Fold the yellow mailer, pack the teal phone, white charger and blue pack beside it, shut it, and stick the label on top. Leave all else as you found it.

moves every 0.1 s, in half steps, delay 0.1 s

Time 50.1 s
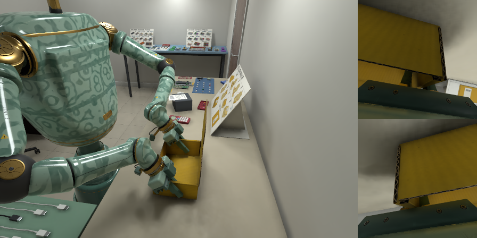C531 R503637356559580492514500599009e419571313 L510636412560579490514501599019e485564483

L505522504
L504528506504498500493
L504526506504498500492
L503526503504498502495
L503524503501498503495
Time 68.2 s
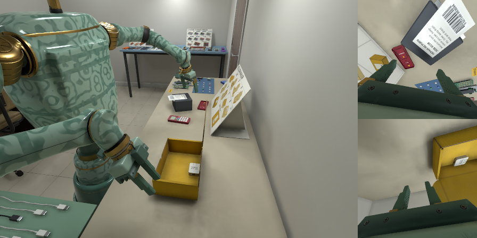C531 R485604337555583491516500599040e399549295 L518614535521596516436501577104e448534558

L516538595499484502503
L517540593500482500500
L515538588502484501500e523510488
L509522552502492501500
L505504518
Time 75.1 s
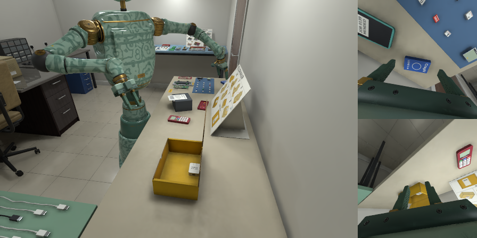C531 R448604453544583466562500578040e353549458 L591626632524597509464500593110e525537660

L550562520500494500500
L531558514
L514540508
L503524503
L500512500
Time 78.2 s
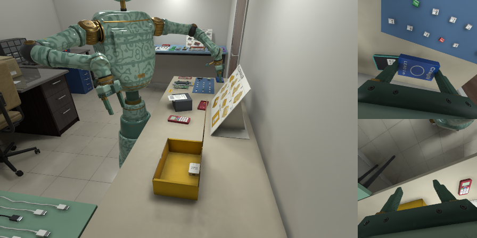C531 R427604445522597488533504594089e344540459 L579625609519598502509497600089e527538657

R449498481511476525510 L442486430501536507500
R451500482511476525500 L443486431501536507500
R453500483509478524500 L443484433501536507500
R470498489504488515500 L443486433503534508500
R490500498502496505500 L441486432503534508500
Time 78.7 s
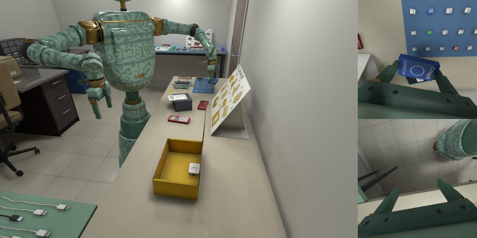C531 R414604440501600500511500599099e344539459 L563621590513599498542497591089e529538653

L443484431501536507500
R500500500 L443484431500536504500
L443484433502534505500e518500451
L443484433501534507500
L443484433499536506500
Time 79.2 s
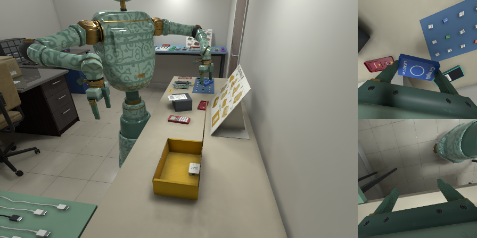C531 R414604440500600501511499599099e344539459 L547617571506600497569498572089e533539642

L440484434498536505500
L442484434498536504500
L442484434497534503500
L442484434496534505500
L442484434496536505500
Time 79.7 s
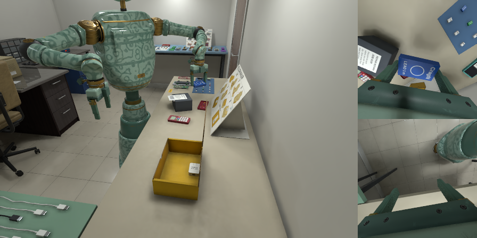C531 R414604440500600501511499599099e344539459 L531613552500600494590503544089e536541627

L442486434495536502500
L443488433495536502500
L443490431493534501500
L443492431491534500500
L443494433491534500500
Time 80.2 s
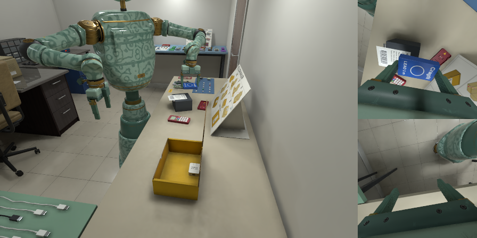C531 R414604440500600501511499599099e344539459 L514609531495599489599506508089e536543606

L443494433493536501500
L445494431493536501500
L443494431491534500500
L443494431491534500500
L445496431492534499500
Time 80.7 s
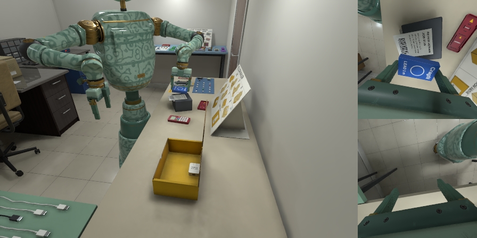C531 R414604440500600501511499599099e344539459 L500608514490598485597506477089e532546591

L445496431492534499500
L443494431491534500500
L443494431491534500500
L445494431491536500500
L446494430491536500500
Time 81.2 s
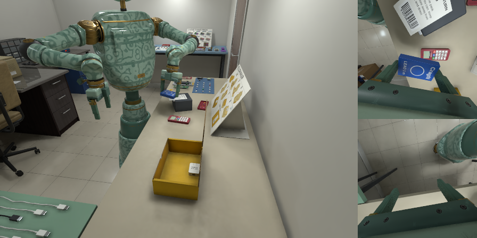C531 R414604440500600501511499599099e344539459 L485607495484597483584504446089e521548573

L448494435491532500500
L467496461494518499500
hold
hold
hold
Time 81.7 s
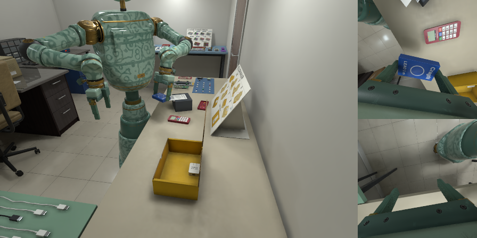C531 R414604440500600501511499599099e344539459 L476606484481596481572501431089e511550562

hold
hold
hold
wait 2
L502500501
hold
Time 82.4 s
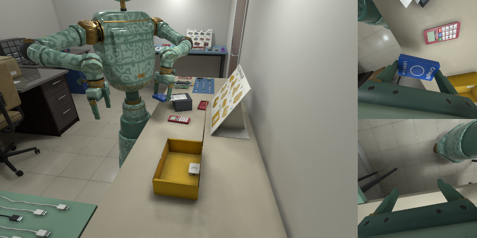C531 R414604440500600501511499599099e344539459 L476606484481596481572501431089e511550562

hold
L499498502
hold
B500500503
B500500508
B500500514
B500500521
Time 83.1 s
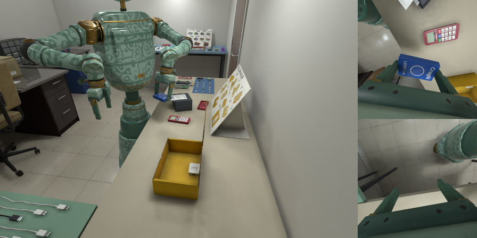C531 R415604440500600501510499600099e346539458 L477606485481596481573501432089e511550563

B500500527
B500500532
B500500537
B500500543
B500500548
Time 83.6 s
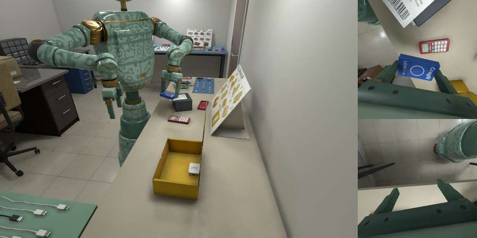C531 R433604441500600501497499600099e364539450 L489606494484596479581501442089e513550578

B500500553
B500500558
B500500562
B500500567
B500500570
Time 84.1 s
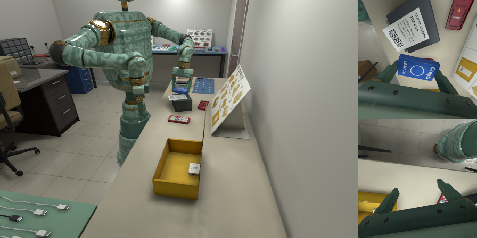C531 R459604448500600501478499597099e387539444 L504606510488596476591501458089e512550596

B500500573
B500500576
B500500578
B500500581
B500500582
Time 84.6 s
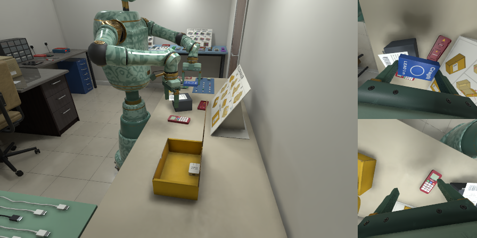C531 R495604467500600501451499587099e427539443 L520606540495596474599501486089e503550624

B500500583
B500500584
B500500584
B500500584
B500500584
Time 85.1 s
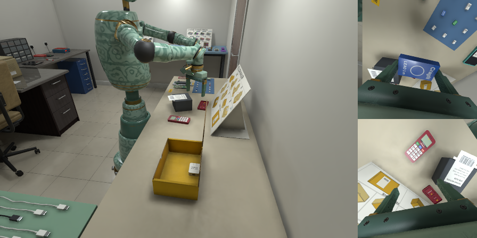C531 R526604500499600501426499567099e469539455 L528606576504596474598501518089e485550651

B500500583
B500500581
B500500580
B500500576
B500500574
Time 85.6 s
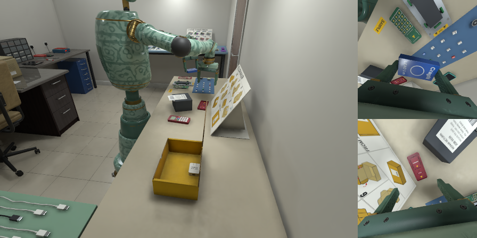C531 R546604540499600500409499541099e506539480 L523606613512596476588501548089e459550670

B500500572
B500500568
B500500564
B500500560
B500500556
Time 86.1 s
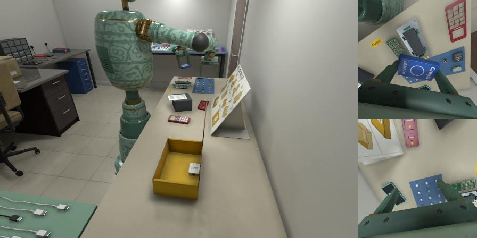C531 R551604577499600500401499515099e529539509 L510606642518596480572501569089e434550680

B500500550
B500500545
B500500540
B500500535
B500500530
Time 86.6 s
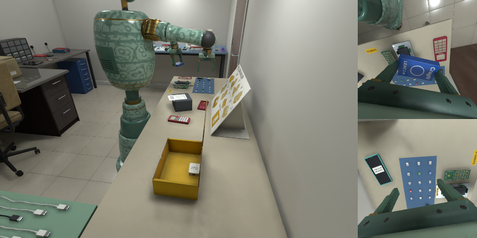C531 R550604604499600500400499496099e540539532 L497606659521596484558501582089e415550683

B500500524
B500500517
B500500511
B500500506
hold
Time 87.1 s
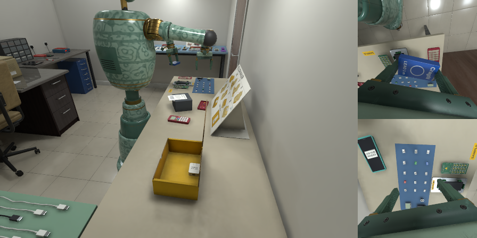C531 R547604615499600500401499488099e544539543 L490606666523596486551501586089e406550683

hold
R530512478
R560526459
R571532451
R571532451
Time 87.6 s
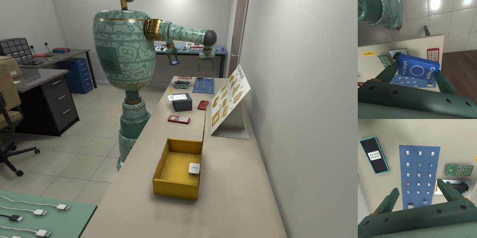C531 R554607611499600500401499488099e543538541 L490606667523596486551501586089e406550683

R571532451
R571530451501502498500
R570530452
R570530452
R570530452
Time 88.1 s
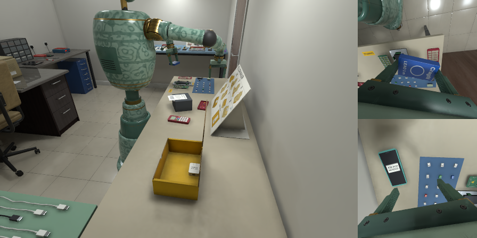C531 R573617598499600500401499489099e542538536 L490606667523596486551501586089e406550683

R570530452499500497500
R570532452
R564530454
R539518472
hold
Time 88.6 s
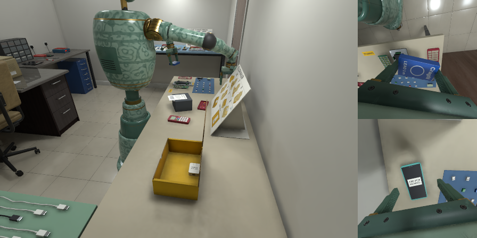C531 R594626584499600500401499489099e543543541 L490606667523596486551501586089e406550683

R499498502
hold
hold
hold
hold
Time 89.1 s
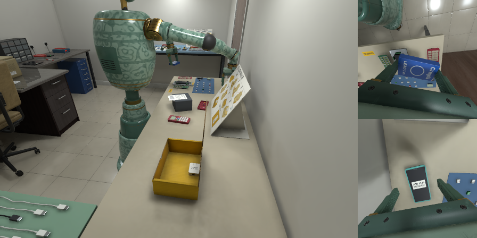C531 R594626584500600500401500489099e543543541 L490606667523596486551501586089e406550683

hold
hold
R500498500
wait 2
R497530525
R495560546
R495566540501502498500
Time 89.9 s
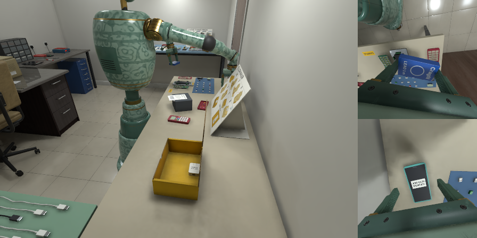C531 R594631588499600500401499489099e543545543 L490606666523596486551501586089e406550683

R498556519
R498538504
R500522500
hold
hold
